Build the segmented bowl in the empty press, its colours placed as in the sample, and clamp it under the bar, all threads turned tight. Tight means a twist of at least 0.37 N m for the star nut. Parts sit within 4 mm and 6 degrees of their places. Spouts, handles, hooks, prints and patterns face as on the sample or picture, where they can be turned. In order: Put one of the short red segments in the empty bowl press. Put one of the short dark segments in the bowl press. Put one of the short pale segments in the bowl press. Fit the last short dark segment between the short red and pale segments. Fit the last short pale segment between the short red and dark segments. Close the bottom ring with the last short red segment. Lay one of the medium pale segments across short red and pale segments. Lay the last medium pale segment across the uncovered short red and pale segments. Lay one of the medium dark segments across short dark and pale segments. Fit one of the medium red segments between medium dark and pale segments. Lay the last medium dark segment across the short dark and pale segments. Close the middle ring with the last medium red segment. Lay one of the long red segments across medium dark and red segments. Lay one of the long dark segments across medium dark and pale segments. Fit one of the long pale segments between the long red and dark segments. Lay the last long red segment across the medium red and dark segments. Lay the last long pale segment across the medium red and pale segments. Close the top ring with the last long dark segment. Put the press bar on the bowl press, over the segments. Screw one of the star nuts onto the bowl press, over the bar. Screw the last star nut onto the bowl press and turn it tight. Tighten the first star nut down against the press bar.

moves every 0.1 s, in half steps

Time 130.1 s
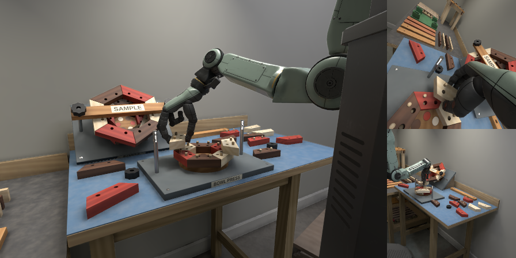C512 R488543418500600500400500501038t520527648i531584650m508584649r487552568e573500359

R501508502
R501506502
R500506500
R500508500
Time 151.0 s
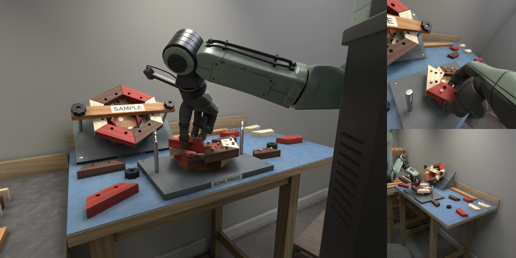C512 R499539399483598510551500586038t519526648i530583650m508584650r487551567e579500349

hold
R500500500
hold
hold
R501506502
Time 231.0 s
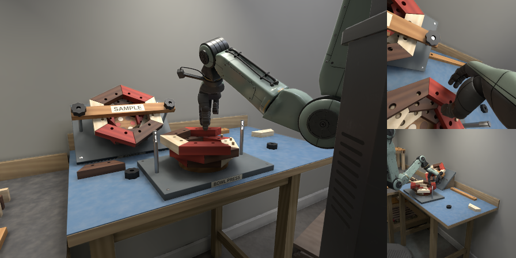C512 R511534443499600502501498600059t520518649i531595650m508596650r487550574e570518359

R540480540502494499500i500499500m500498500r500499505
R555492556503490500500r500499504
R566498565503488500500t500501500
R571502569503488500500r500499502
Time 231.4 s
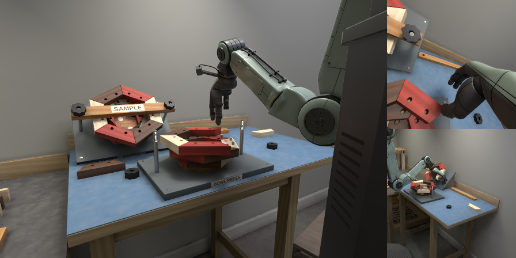C512 R524533456499600503493497600057t520518649i531594650m508594650r487549579e572518362

R572504570504486499500
R572506573506486501500
R572508573506488501500
R572510570504488499500
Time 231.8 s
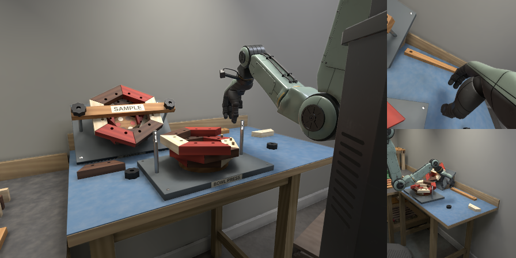C512 R540535473498600505483495598057t520518649i531594650m508594650r487548580e575518367

R572510570504488499500
R571508571506488501500
R571510571506488501500
R572512570504488499500
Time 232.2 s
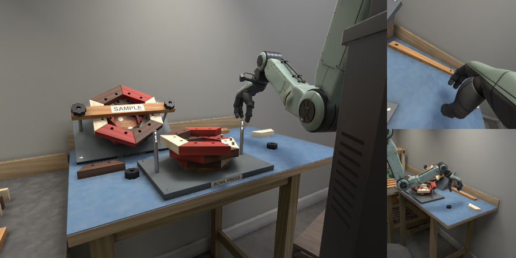C512 R556537489497600508473492596057t520518649i531594650m508594650r487548580e578515376

R572512570504488499500
R569514570506488501500
R569516570504486502500
R571518569504486502500
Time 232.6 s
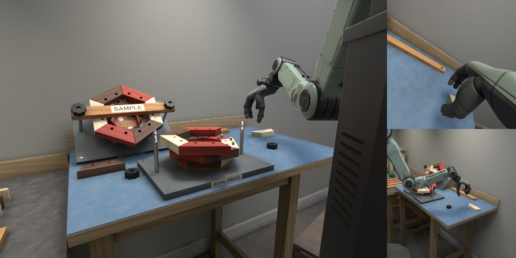C512 R572540505495599509463489592057t520518649i531594650m508594650r487548580e584511389

R571520569506488501500
R567524567504490499500
R560526562503490500500
R550528549503492500500
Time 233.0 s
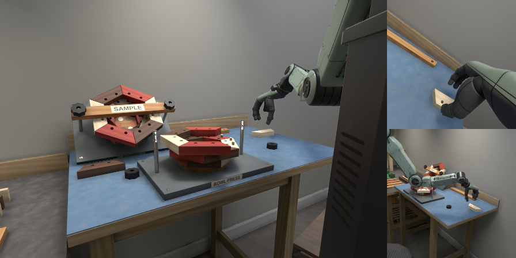C512 R586546519494599511455487588057t520518649i531594650m508594650r487548580e591503403

R540530540503494500500
R528528529503494500500
R521522519
R508512509502498499500
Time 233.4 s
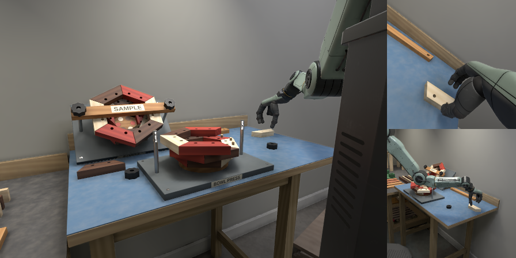C512 R592551525493599512452486587057t520518649i531594650m508594650r487548580e596497410

R500504503
hold
hold
R499516498
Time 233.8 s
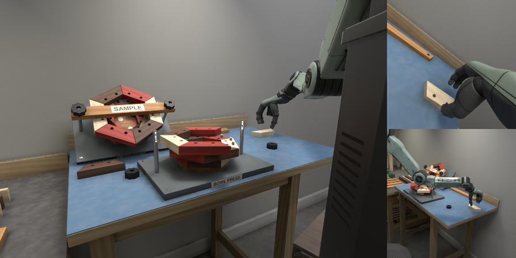C512 R592552525493599512452486586057t520518649i531594650m508594650r487548580e596497410

R497532500
R497538500
R499538498
R499530498
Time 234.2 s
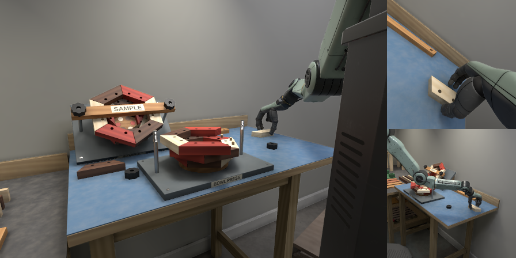C512 R592561525493599512452486586057t520518649i531594650m508594650r487548580e596497411

R500518500
R500508500
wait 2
R500500500
hold
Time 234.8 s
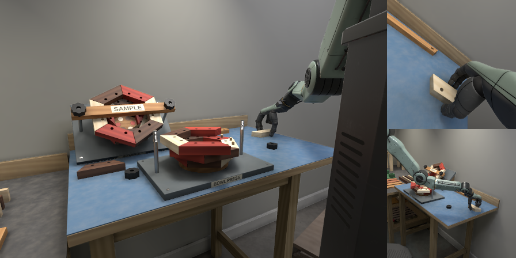C512 R592562525493599512452486586057t520518649i531594650m508594650r487548580e596496411

hold
Rt500502500i500499500m500499500
Rt500505500i500495500m500495500
hold
Rt499505500i500495500m500495500
Rt499504500i500495500m500495500
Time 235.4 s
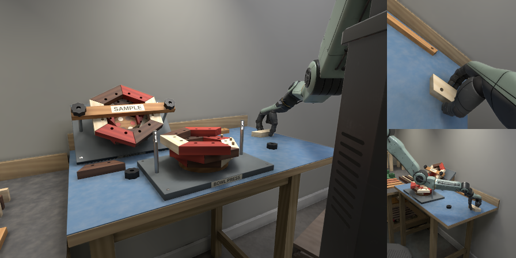C512 R592562525493599512452486586047t520523649i531589650m508589650r487548580e596496411

Rt500504500i500495500m500495500
Rt500504500i500495500m500495500
Rt501507499i500498500m500498500r500500499
Rt502523495i499491498m499491497r500500497
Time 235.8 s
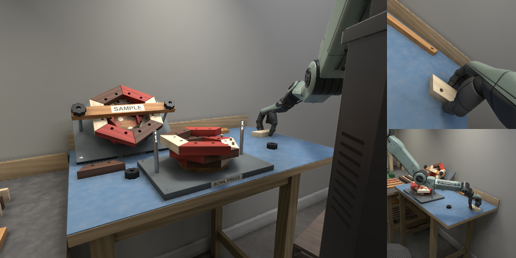C512 R592562525493599512452486586042t519524649i531586650m508586650r487548580e596496411

Rt504537488i498484495m499484494r500500496
R499496498500502500500t504540486i498481495m499482493
R491478492500508500500t504541485i498479494m499480492r500500496
R479460484500516500500m499480493
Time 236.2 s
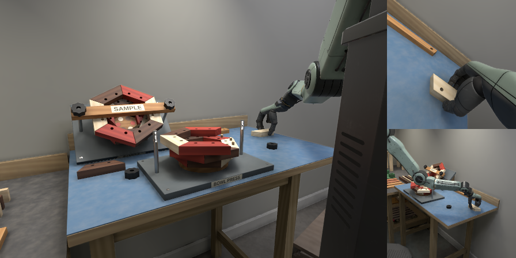C512 R591560524493599512454486588039t520528648i530585650m508585649r487548576e595498409

R469454474500524500500i498478494r500500497
R464454468500530500500m500480493r500501497
R460456466500532500500
R455454464500536500500r500501497
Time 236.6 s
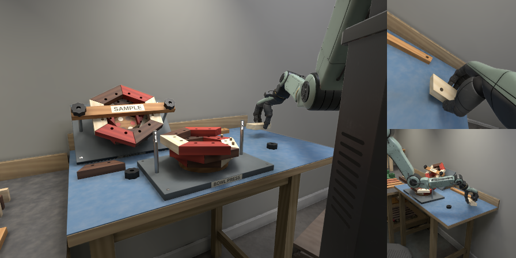C512 R583550518496599514474486596038t520528649i531585650m508585649r487549572e588507397

R452450459500540500500
R449448456499542498500r500501497
R449448456499542498500
R454452462500538500500
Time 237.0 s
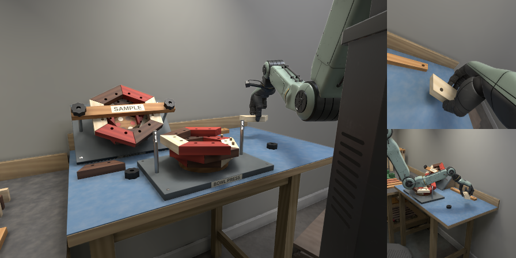C512 R573538508501599515506485599038t520528649i531585650m509585649r487550568e580512387

R462462469498532501500t503540486r500502499
R470470476497524500500
R478480482497518500500
R487488490499510498500
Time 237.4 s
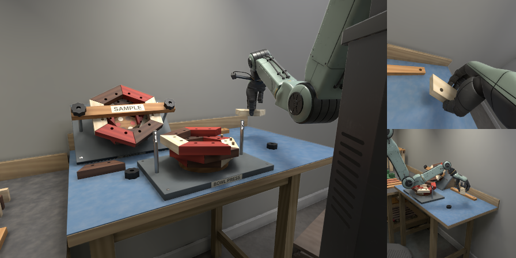C512 R566532502503599514526485596038t519528649i531585650m509585649r487552567e575512386

R495494497499504498500
hold
hold
hold
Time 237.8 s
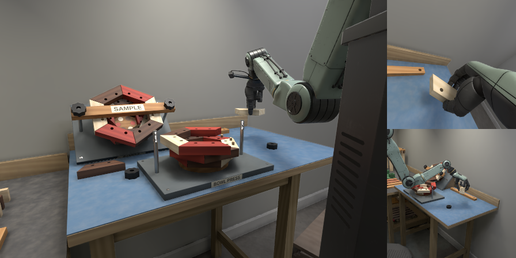C512 R565531502504599514527486595038t519528649i531585650m509585649r487552567e574512386

B494500500
B482500500
B470500500
B460500500
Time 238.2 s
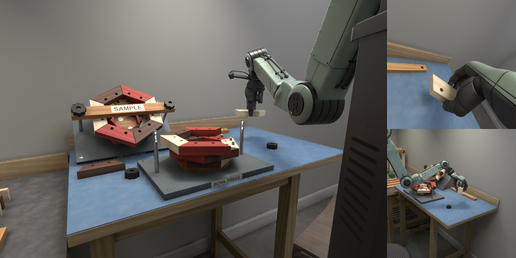C512 R564532495504599513527486595038t519528649i531585650m509585649r487552567e573512379

B453500499
B448500499
B446500500
B448500500
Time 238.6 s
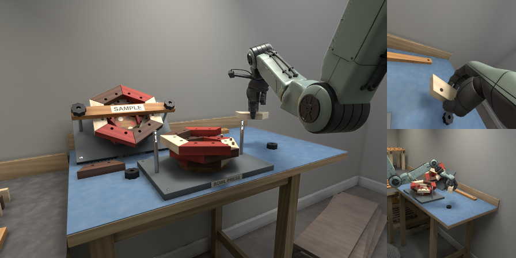C512 R561531472504599513527486595038t519528649i531585650m509585649r487552567e570512357

B452500500
B459500500
B468500500
B479500500
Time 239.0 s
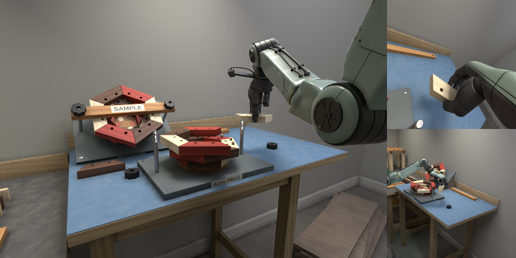C512 R558530453504599514527485595038t519528649i531585650m509585649r487552567e567512338

hold
hold
hold
hold
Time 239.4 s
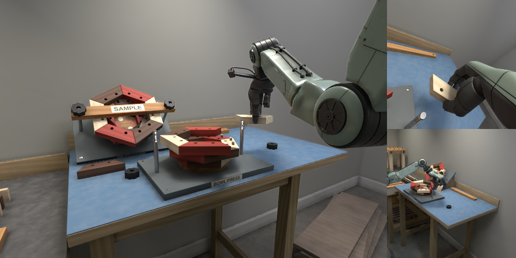C512 R558531452504599513527486595038t519528649i531585650m509585649r487552567e567512336

hold
hold
hold
hold
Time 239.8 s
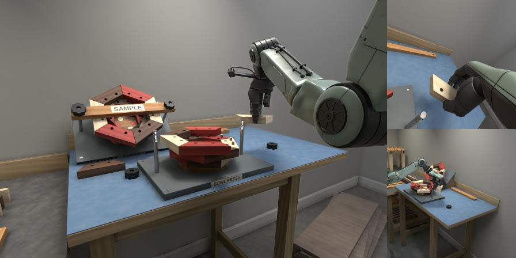C512 R558531452504599514527486595038t519528649i531585650m509585649r487552567e567512336

hold
Rt505540485
R497496497500502500500
R484484487500512500500
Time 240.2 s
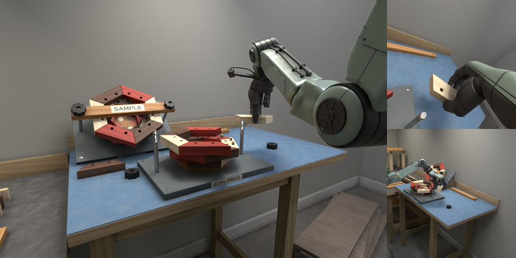C512 R558531452504599513528486595038t519528649i531585650m509585649r487552567e567512336

R469470474500524500500
R453462461500538500500
R441464450500548500500
R436476446500552500500
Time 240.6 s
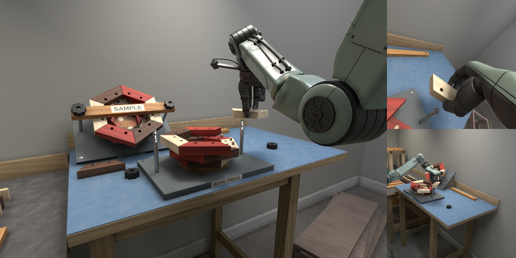C512 R548524443507599513552485584038t520528649i531585650m509585649r487552567e559511337

R435492445497554500500
R438506449497552500500
R445516454499546498500
R460528463499534498500
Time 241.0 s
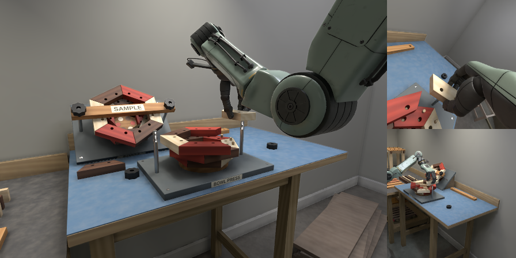C512 R535524432512599509580485558038t520528649i531585650m509585649r487552567e548507339

R474538477498522501500
R487538487498512501500
R495528494
R499516498498502501500
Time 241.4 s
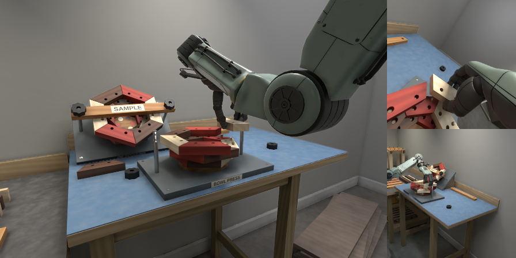C512 R531532429512599507586486549038t520528649i531585650m509585649r487552567e546507338

hold
hold
hold
hold
R497504497501498502500
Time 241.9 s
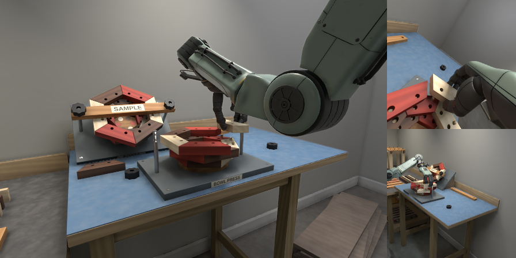C512 R531533429512599507586486549038t520528649i531585650m509585649r487552567e546507339

R496512495
R496516498501498502500
R497516500
R499514498
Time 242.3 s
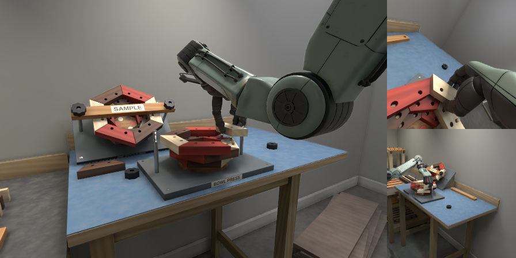C512 R530536428511599508586487550038t520528649i531585650m509585649r487552567e547508337

R499510498
R499508498
R500510500
R500512500
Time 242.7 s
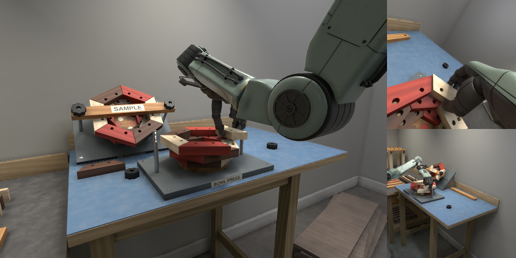C512 R530538428511599508586487550038t520528648i531585650m509585649r487552567e547508336

R499516498
R497516497
R497514497
R499510498
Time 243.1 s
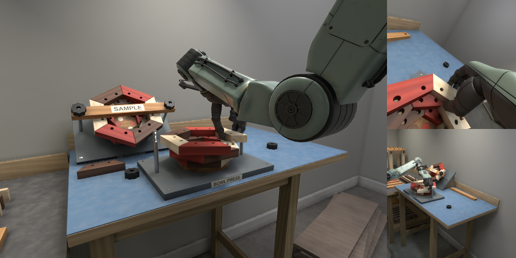C512 R530540428511599508586487549038t520528648i531585650m509586649r487552567e548508336

R499510498
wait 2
R499508498t502521495i499489498m499489497
R499506498t501500500i500499500m500499500
R499504498t500499500i500501500m500501500
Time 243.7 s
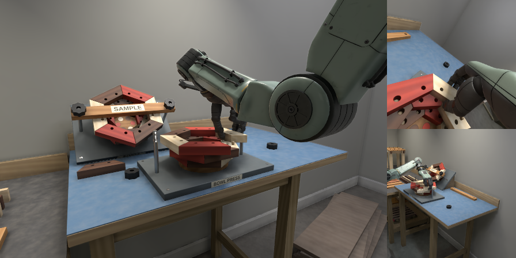C512 R530540428510599508586487550041t520527649i531587650m509587650r487552567e548509336

R499502498
R499500498t500500499i500500499
R499498498t500499500i500501500m500500499
R500496500t500495500i500504500m500504500r500500501
R500490500t500491500i499508500m500508500r500498505
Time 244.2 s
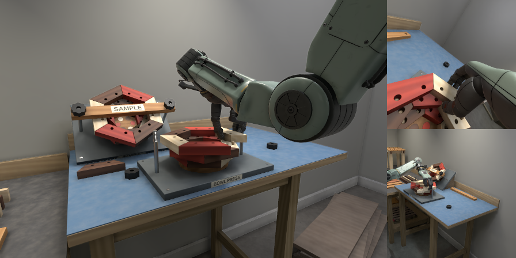C512 R530540428511599508586487550046t520525648i531589650m509589649r487552568e548509336

R500468500t500493500i499508500m500509500r500497508
R497448500500498500500i500503500m500504500r500497508
R487444497497494500500i500499500m500499500r500499506
R472454494497488500500r500500504
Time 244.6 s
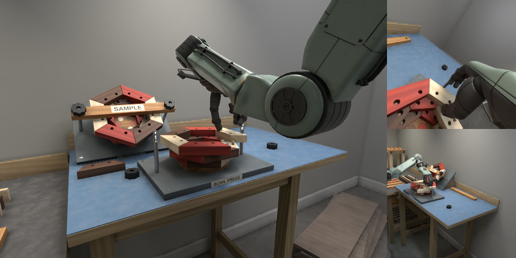C512 R528531427510599507585487552059t520518648i531596650m509596650r487549577e546507338

R447474489497478500500r500500503
R425490481494470499500
R410498478493462498500
R401500477494458499500
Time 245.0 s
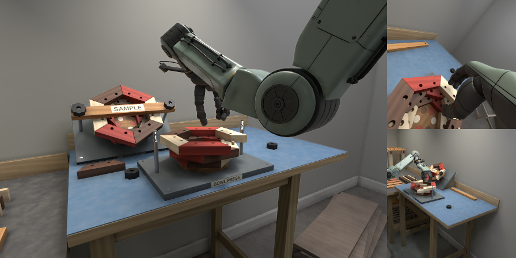C512 R513527423510599506571489570058t520518648i531594650m509594650r487549579e541506336

R397500475494456499500
R396500476493456498500t500501500
R396500476493456498500
R397500475494456499500
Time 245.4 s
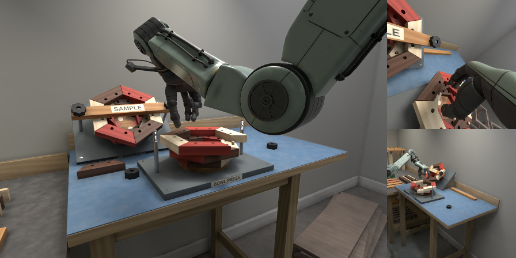C512 R490527418511599504543491590057t520518648i531594650m509594650r487549579e534505333

R397504475494458499500
R397510475496458498500
R400522475496458498500
R401532477496458498500
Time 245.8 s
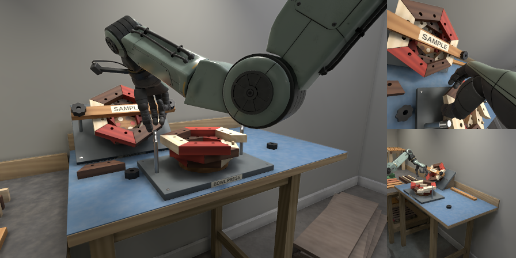C512 R467530412512599504512494599057t520518648i531594650m509594650r487549579e527502332

R401536477496458495500
R403536478497458497500
R401538477497458497500
R403538476497460497500
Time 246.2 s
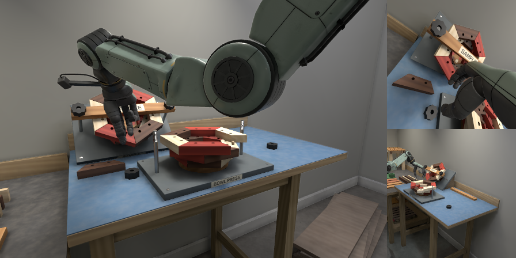C512 R445538407515599506479497598057t520518648i531594650m509594650r487549579e519497331

R410538478497462497500
R417540480499464498500
R434542489500472500500
R453542499500480500500
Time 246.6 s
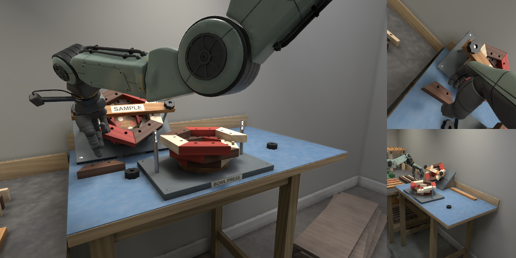C512 R427547403517598509455500589057t520518648i531594650m509594650r487549579e511490332

R474530516500486500500
R490518526
R501508520500498503500
R501502507
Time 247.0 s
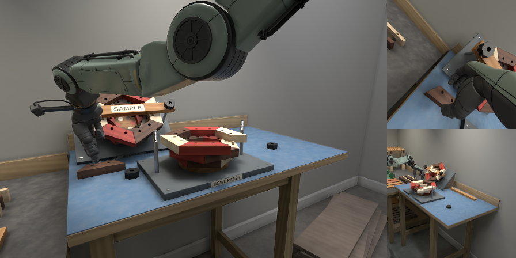C512 R423552406517598510449500586057t520518648i531594650m509594650r487549579e508486335

hold
hold
R500516500
R500532500
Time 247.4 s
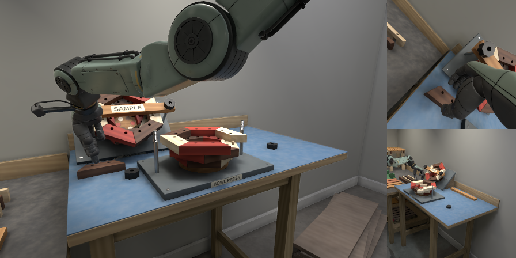C512 R423553406517598510449500586057t520518648i531594650m509594650r487549579e508485336

R500538500
R500538500
R500530500
R500518500
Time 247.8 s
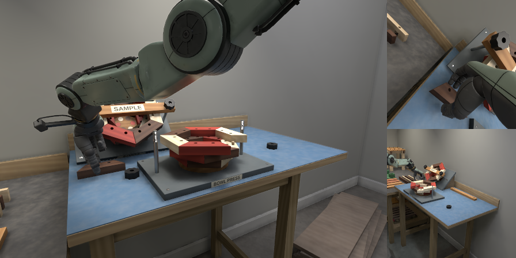C512 R423561406517598510449500586057t520518648i531594650m509594650r487549579e506483337

hold
hold
R500500500
hold
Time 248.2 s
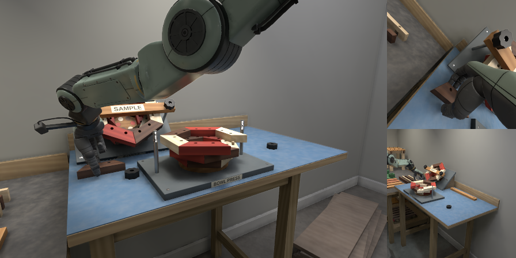C512 R423562406517598510449500586057t520518648i531594650m509594650r487549579e506483337

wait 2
Rt500503500i500497500m500497500
Rt500505500i500495500m500495500
hold
Rt499504500i500495500m500495500
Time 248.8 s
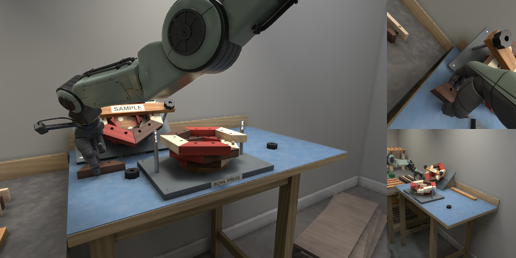C512 R423562406517598510449500586049t520522648i531590650m509590650r487549579e506483337

Rt499503500i500495500m500495500
Rt500503500i500495500m500495500
Rt500503500i500495500m500495500
Rt500499500i501500500m499500500
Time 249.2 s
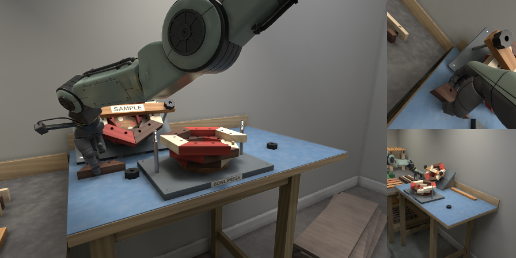C512 R423562406517598510449500586042t519524649i531585650m509585650r487549579e506483337

Rt501514498i499494499m499494498r500500499
Rt503530492i498487496m499487495r500500496
Rt504541487i498480495m499481493
Rr500500496
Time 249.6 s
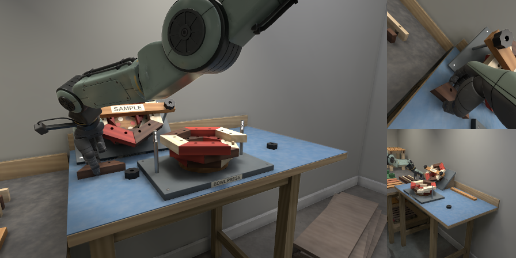C512 R423562406517598510449500586038t519527648i531585650m508585649r487549576e506483337

R503488495t504540486i498478494m499479492r500500497
R507468487m500480493r500500497
R515456483500498500500r500501497
R527452483500496500500r500501497
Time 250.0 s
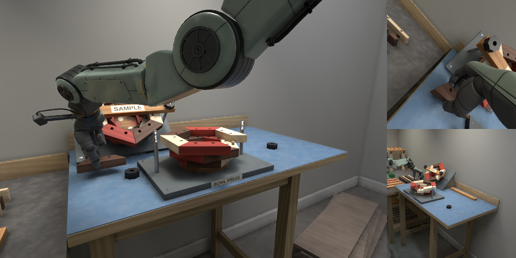C512 R425555404516598510448500585038t519527648i531584650m509585650r487549572e510489334

R538456487500494500500
R542456489500494500500r500501497
R550452488499494498500
R557446487499492498500
